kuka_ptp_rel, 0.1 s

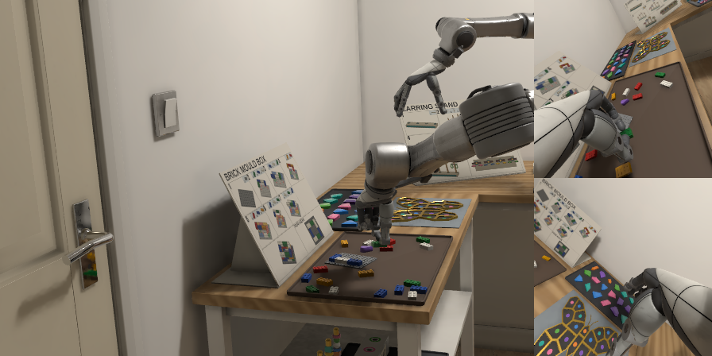R joints 35 103 -27 112 -92 58 -150, 526 -422 297, 0 0 -100, 100 0 0, 104, tips 9 -10 133, 25 112 135, 7 113 135, -11 113 131. L joints 68 58 -84 112 73 -34 9, 607 114 68, -3 -3 -100, -44 90 -2, 1, tips 18 -38 123, 19 -64 124, 7 -48 72, -11 -45 64. Torso joints 721. Camera 469 1637 528, 24 -95 -19, -97 -23 -6

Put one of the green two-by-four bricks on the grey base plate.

L: PTP_REL {A1 -2.61, A2 -1.78, A3 2.26, A4 -0.34, A5 -7.62, A6 -3.02, A7 9.64}
L: GRIP(0.0)
L: SET_thumb({thumb_x 0.1, thumb_y 1.0, thumb_z 0.3})
L: SET_index({index_x -0.3, index_y -1.3, index_z 0.4})
